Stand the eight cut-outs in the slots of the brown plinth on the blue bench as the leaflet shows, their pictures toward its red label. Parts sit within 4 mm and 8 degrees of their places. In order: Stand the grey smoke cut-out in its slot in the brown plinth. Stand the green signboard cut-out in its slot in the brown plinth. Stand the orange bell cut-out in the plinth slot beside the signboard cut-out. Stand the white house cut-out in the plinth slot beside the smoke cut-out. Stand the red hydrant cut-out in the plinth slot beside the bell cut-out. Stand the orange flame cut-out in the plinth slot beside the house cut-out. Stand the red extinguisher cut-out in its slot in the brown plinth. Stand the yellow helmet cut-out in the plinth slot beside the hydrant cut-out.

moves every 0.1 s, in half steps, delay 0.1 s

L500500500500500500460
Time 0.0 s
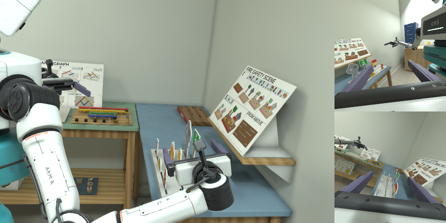C517 R525590465486507599597479515128e464610387 L414590570570510429429499430128e316603567

R494496499 L500500500501500502460
R487492494 L497500499502498506460
R476486489 L494502499505496511500
R465478486 L493504500507494519460
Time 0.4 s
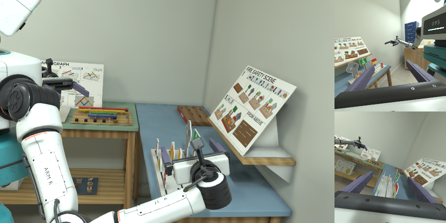C517 R523589464486507599597479515128e463610387 L414590570570513430430497429105e315603567

R460474485 L492504498509492525460
R459474484 L489504498510490531460
R459472484 L486506497511490533466
R459474484 L485504498511490533500
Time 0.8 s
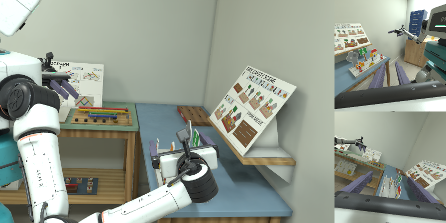C517 R514584460486507599597479515128e457612384 L412591570570532436436489424026e310597570

R459474484 L486504500511490533500
R459474484 L486504500511490533500
R459474484 L485506498511490533500
R459474484 L482506497513490535500
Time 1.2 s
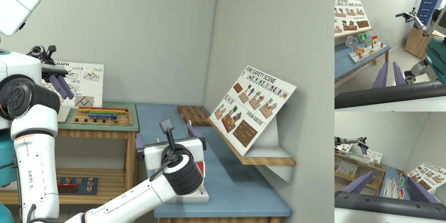C517 R505578457486507599597479515128e451612382 L409592569563555445446480418022e307589573

R465476486 L483504499513490535500
R475484490 L483502499511490533500
R485490495 L483502499511490533500
L480502498511490533500
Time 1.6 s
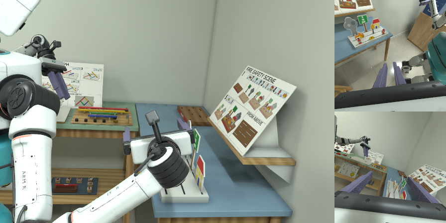C517 R498573454486507599597479515128e447613381 L405593569550574456459476412022e309581576

R499500498 L480502498511490533500
L481502500511490533500
R500500500 L483500499513492535500e527454516
L482498497513492535500e521440515
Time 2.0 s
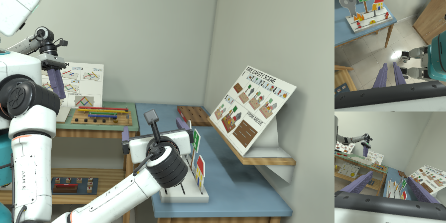C517 R497573454486507599597479515128e447613381 L400594569532588466472475407022e315575580

L480498498511490533500e524442511
L477498498511490533500e524446508
L477498498511490533500e526442507
Re500498500 L480498498511490533500e528440503
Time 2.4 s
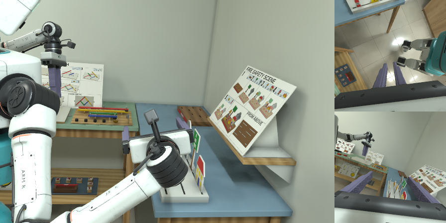C517 R497573454486507599597479515128e447612381 L396593569510597477486478403022e320562582

L480496498511490533500e533438500
L479496497511490533500e534442497
L480494498511490533500e535446495
L477494498511490533500e537442491
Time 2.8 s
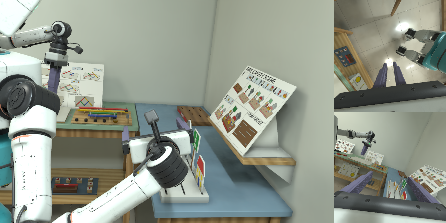C517 R498573454486507599597479515128e447613381 L391593568487598485499485401022e327549583

L477494498511490533500e537444488
L479494497513490532500e541450486
L482506497512492530500e539462487
L485522498509494525500e536476489
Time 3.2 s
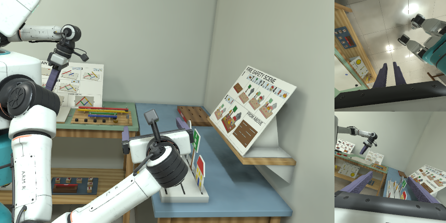C517 R498573454486507599597479515128e447613381 L386592568463593492509495401022e335537580

L490530499506494517500e526486493
L494528499e512494497
L497518499501500502500e503496498
L500508500
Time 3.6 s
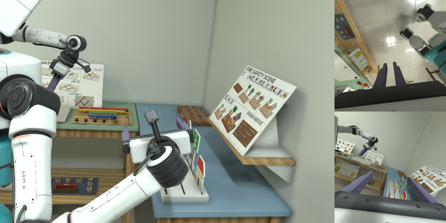C517 R498573454486507599597479515128e447613381 L384597567453588494512500401022e341533579

hold
hold
hold
B500500504
B500500513
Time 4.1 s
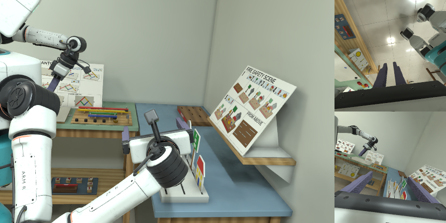C517 R498573454486507599597479515128e447613381 L384598567453588495512500401022e341533578

B500500526
R499500503 L498500501 B500500539
B500500551
L497500499 B500500560
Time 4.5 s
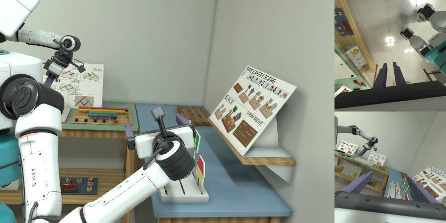C517 R498573463479507597595479522128e453613387 L376598568454588491520500402022e332533576

B500500566
L498500501 B500500571
R501500502 B500500573
B500500573
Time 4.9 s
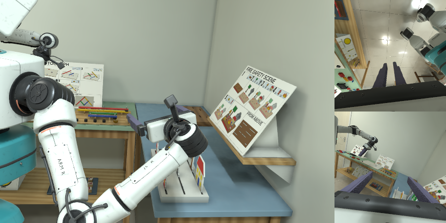C517 R494573488459507591589479541128e466613404 L354598566457588482539500408022e309533565

R500500500500500500500 B500500571
B500500566
B500500559
B500500549
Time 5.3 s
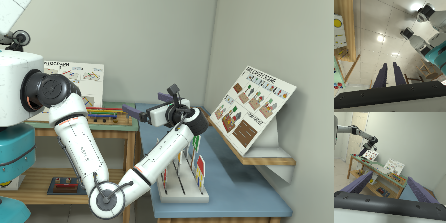C517 R485573515440507580577479560128e476613426 L331598560462588473558500418022e288533549

L502500499 B500500538
R501500497 B500500526
B500500513
R503500498 L503500501 B502500502
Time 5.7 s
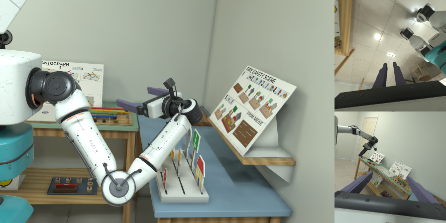C517 R477573528431507572570479569128e479613439 L319598554465588468568500426022e277533538

B508500494
B515500489
R499502503 B523500484
B531499479
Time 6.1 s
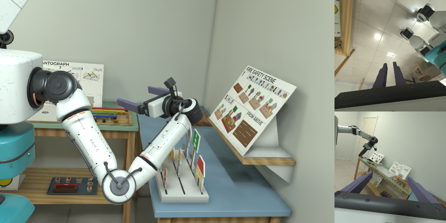C517 R479573529432507573570479568128e479613441 L321598558465588469567500425022e279533543

B538499473
L502500503 B544499469
R500500500 B549499465
B554498462
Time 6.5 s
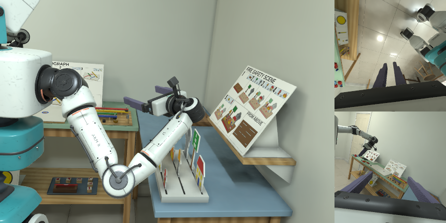C517 R485573537438507578576479562128e478613449 L330598578462588472561500420022e287533566

B559497458
B563497455
B566497453
B568497452
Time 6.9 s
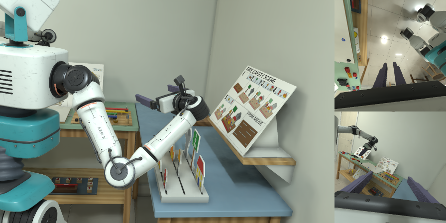C517 R496573548448507585583479552128e478613461 L348598608459588477550500413022e304533602

B569497451
B569497450
B569497450
B569497451
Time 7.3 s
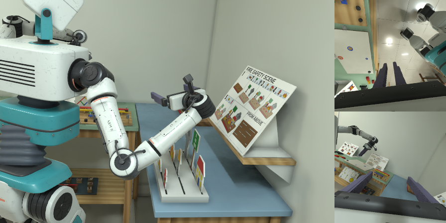C517 R511573559462507592590479539128e480613475 L373598641456588483536500407022e329533641

B567497453
B564497455
B560497457
B555498460
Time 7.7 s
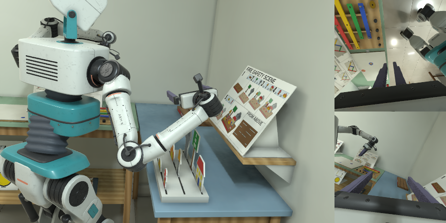C517 R527573567476507597595479525128e484613489 L403598669454588490522500402022e359533675

B550498463
B545499468
B540499472
B533499477
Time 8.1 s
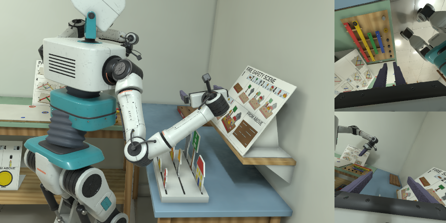C517 R540573571487507599597479514128e488613499 L429598686453588495511500401022e386533698

B525500482
R500500500 L497500499 B518500487
B511500492
hold
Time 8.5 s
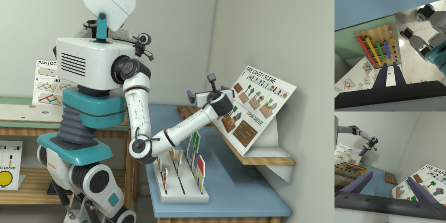C517 R547573573493507600597479508128e491613504 L443598695453588498505500400022e400533709

hold
hold
hold
R500500500
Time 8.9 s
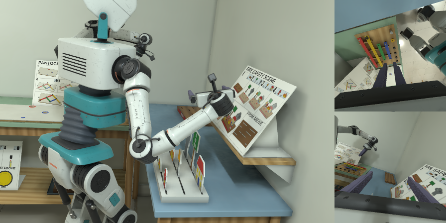C517 R547573573493507600597479508128e491613504 L443598695453588498504500400022e401533710

hold
hold
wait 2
B500500495
B500500489
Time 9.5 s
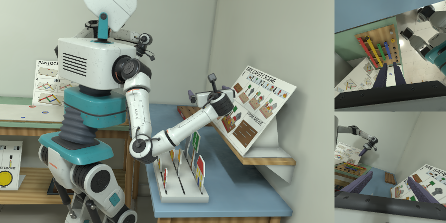C517 R547573573494507600597479508128e491613504 L444598695453588498504500400022e401533710

B500500482
B501500475
B501500468
L502500499 B501500462
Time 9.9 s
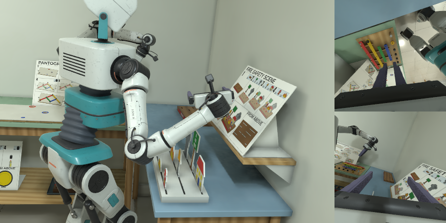C517 R547573567499507600598479503128e487613501 L449598694453588501499500400022e408533711

R499500498 L502500499 B501500456
B501500450
B501500444
R501500497 B501500440
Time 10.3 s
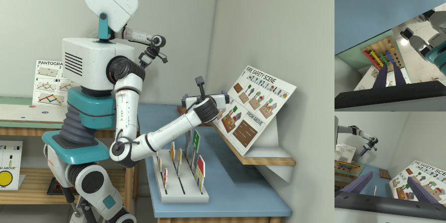C517 R543573551512507599597479489128e475613494 L464598690453588507486500401022e425533712

B502500435
R500500500 B502500431
L502500499 B502500427
B501500425
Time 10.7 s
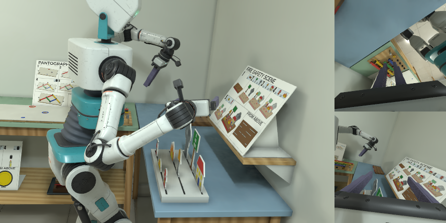C517 R533573528532507595593479470128e455613486 L484598681456588516466500406022e450533710

B502500422
B502499420
R500500500 B502499418
B502500418
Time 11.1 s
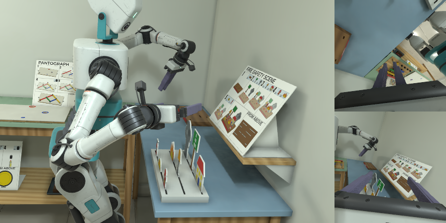C517 R516573504553507584583479449128e430613481 L504598664461588526445500417022e479533700

B502500418
B502500418
B502500419
B501500420
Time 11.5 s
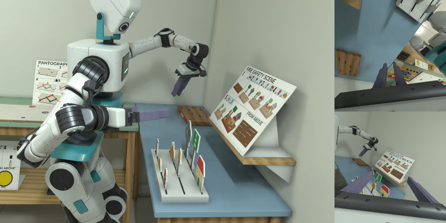C517 R492573483573507568568479429128e404613484 L521598641469588535425500433022e506533683

B501500423
B502500426
B502500429
B502500432
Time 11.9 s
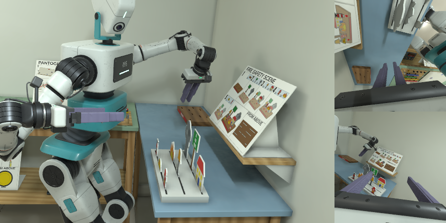C517 R465573471587507549549479415128e380613492 L531598617478588542412500453022e527533661

B501500436
B501500441
B501500447
L501500502 B502500452
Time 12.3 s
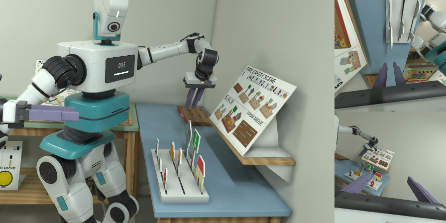C517 R441573465595507530531479407128e362613503 L535598595487588545404500472022e539533639

R503500501 B501500458
B501500464
B501500471
B501500477
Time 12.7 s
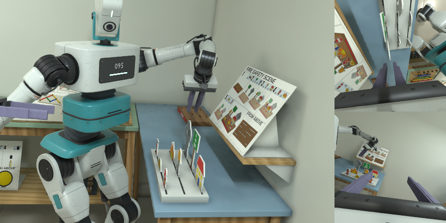C517 R425573464598507517518479404128e351613512 L536598580493588547401500485022e545533624

B500500484
R503500501 L499500503 B500500491
hold
hold
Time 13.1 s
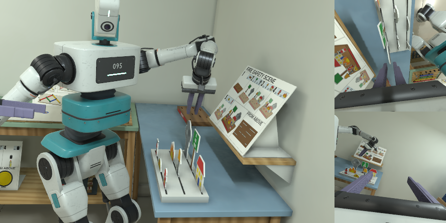C517 R419573464599507512513479403128e347613516 L535598575496588547400500490022e547533618

hold
hold
L501508502
L502518506500498500500e499496506
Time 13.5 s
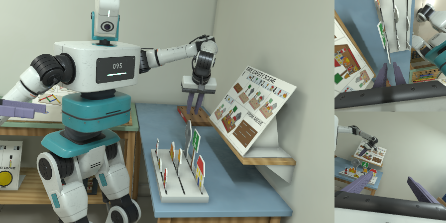C517 R419573464599507512513479403128e348613516 L535598575496588547401500490022e547533618

L505534511500494500500e499492510
L505546516498494501500e500494512
L504558517e501500509
L501562516e504512507
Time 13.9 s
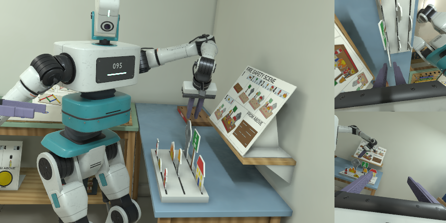C517 R419573464599507512513479403128e348613516 L536605577494588546401500487022e547532619

L499562513e508522505
L499562513
L498560515
L499554513
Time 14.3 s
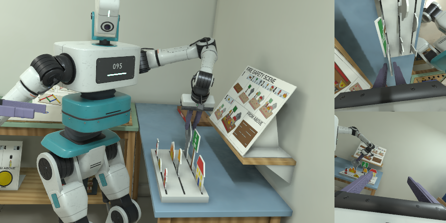C517 R419573464599507512513479403128e347613516 L536619580494588546401500487022e549537620

L498540508
L499524506e505520504
L499510503
hold
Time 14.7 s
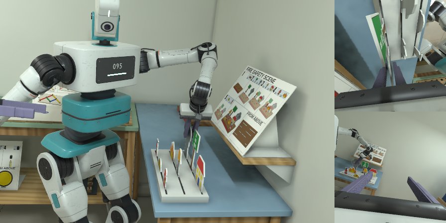C517 R419573464599507512513479403128e347613516 L536628583493588546401500487022e550542621

L500500500
L500500500500498500478
hold
hold
hold
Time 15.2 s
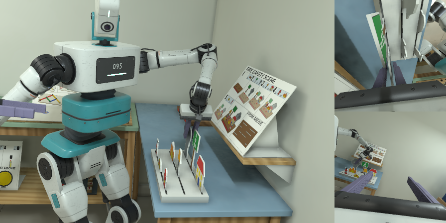C517 R419573464599507512513479403128e347613516 L536628583493588546401500486022e550542621

hold
hold
hold
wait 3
L500490500
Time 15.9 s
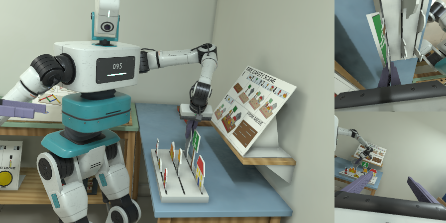C517 R419573464599507512513479403128e347613516 L536628583493588546401500486005e550542621

L500476500
L500456504
L503440512
L510438539494500499500
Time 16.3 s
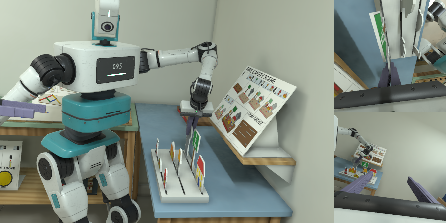C517 R419573464599507512513479403128e347613516 L536623583493589546401500486005e550540623

L516446563486500497500
L521464577476500496500
L522482579469500496500
L519492575466500495500
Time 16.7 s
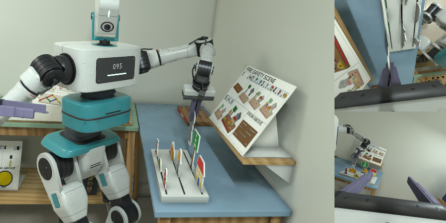C517 R419573464599507512513479403128e347613516 L539612595496593535401501486005e547537645

L517494572467498493500
L516496573467498493500
L514496579468498494500
L513498587472498494500
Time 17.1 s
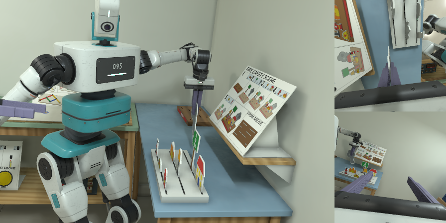C517 R419573464599507512513479403128e347613516 L543610612500600508401502485005e533552680

L510500593478496495500
L508500602487496499500e393574551
L508500606497498499500e406534538
L514500607506498498500e424498529
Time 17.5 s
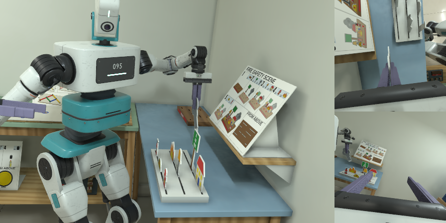C517 R419573464599507512513479403128e347613516 L545609632504599490402502483005e507573698

L518498607512498500500e441474523
L524496608515498502500e456456521
L528496608518498503500e466446517
L532494606521498503500e480440510
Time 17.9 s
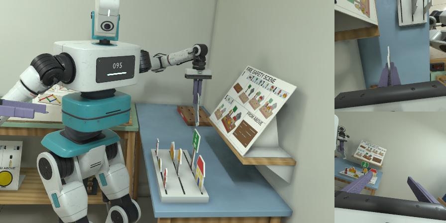C517 R419573464599507512513479403128e347613516 L549609656504600496402503482005e493569704

L534492606524498501500e488434508
Re500500500 L537492607527498502500e498430501
L539490606528498503500e507428496
L542492604528498503500e515430490
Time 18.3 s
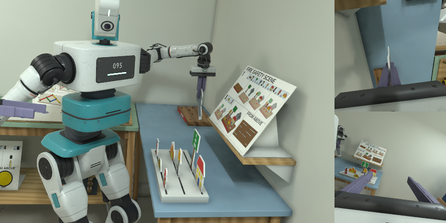C517 R419573464599507512513479403128e348613516 L556607679502599513402504481005e489556705

L545492604530500502500e523448488
L545496604529500501500e524472489
L544500602525500503500e531488490
L543508601523500502500e534498490
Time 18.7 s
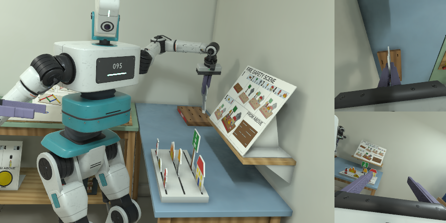C517 R419573464599507512513479403128e347613516 L564606703499594533402506481005e493545703

L541518595520500502500
L535530582514500500500
L529542564509500499500
L519552540
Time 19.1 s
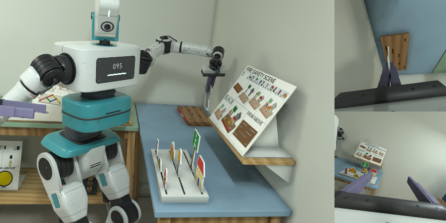C517 R419573464599507512513479403128e347613516 L572609723497589545402506481005e500545701

L512556519503502501500
L506546506
L503530501
L499516498
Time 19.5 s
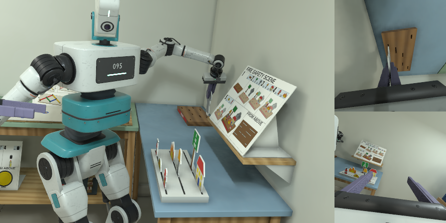C517 R419573464599507512513479403128e347613516 L575619729497588547402506482005e503546700

hold
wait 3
L502500499
L502502499
L502506499
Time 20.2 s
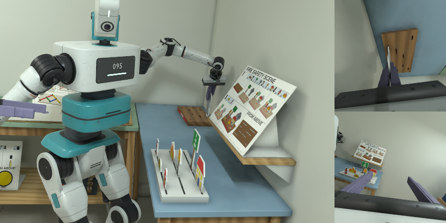C517 R419573464599507512513479403128e347613516 L575621729497588547402506482005e504546700

L503510501
L503512501
L500512500
L500510500
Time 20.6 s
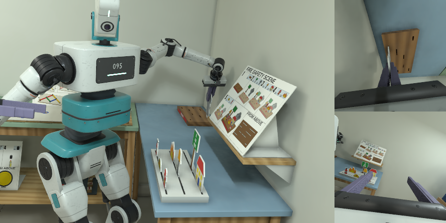C517 R419573464599507512513479403128e347613516 L576623729497588547402506482005e505547699

L497508499
L492508498499500503500
L489506498499500506500
L485506498
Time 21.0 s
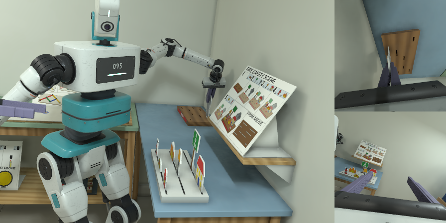C517 R419573464599507512513479403128e347613516 L575625729498588547402507483005e504547700

L483506499498498508500e503508501
L481506500498498511500
L483506499498498511500
L488506500
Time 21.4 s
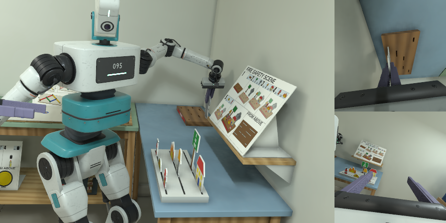C517 R419573464599507512513479403128e347613516 L574626728496588547402504483005e504547700

L497508502
L504508502
hold
hold
